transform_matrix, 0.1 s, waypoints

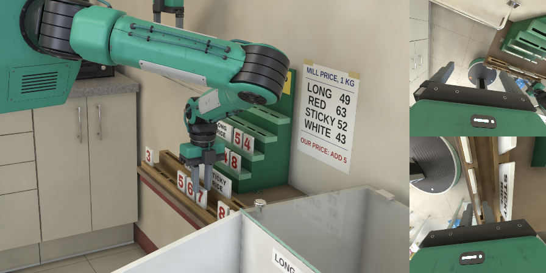R 427 -255 75, 0 0 -100, 99 -17 0, 24. L 636 201 400, 0 0 -100, 0 -100 0, 110. Base. Camera -446 -1345 675, 60 74 -31, 78 -62 2
right matrix: 0.170 0.985 -0.004 0.427 0.985 -0.170 -0.005 -0.255 -0.005 -0.003 -1.000 0.075; gripper: 0.024
left matrix: 1.000 0.001 -0.002 0.636 0.001 -1.000 0.001 0.201 -0.002 -0.001 -1.000 0.400; gripper: 0.110
base: 0.000 0.000 0.000

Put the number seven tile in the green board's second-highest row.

right matrix: 0.177 0.984 -0.004 0.426 0.984 -0.177 -0.008 -0.255 -0.009 -0.002 -1.000 0.064
left matrix: 1.000 0.001 -0.001 0.635 0.001 -1.000 0.001 0.202 -0.001 -0.001 -1.000 0.400
